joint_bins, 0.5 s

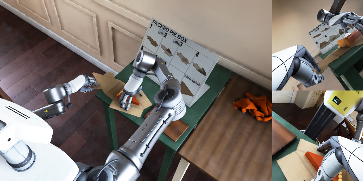R joints 87 33 -101 55 -43 95 44, 608 -95 14, -2 1 -100, -97 24 2, 104, tips 9 -10 133, 25 113 135, 6 113 135, -11 113 131. L joints 12 37 -35 126 -2 -43 41, 605 142 6, 56 -27 -78, -71 33 -62, 2, tips 16 -37 134, 17 -65 136, 7 -47 80, -11 -44 71. Torso joints 591. Camera -55 -399 1060, 55 24 -80, 42 -91 1

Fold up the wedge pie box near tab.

128 128 128 128 128 128 128 255 128 128 128 128 128 128 128 128 128 128 128 128 181 149 111 136 202 47 133 0 128 119 125 129 137 125 128 128 124 128 127 124 128
